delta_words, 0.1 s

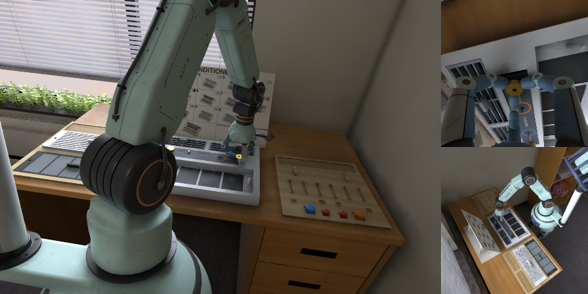R 102 519 729, -1 100 0, -77 -1 -64, 22, tips 0 -20 132, 16 10 132, -16 9 132. Base. Camera 562, 4 54 84, 100 -7 0

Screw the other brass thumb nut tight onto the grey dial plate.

R cw 4 close 15t500502499i496498498m503499498 B500500500
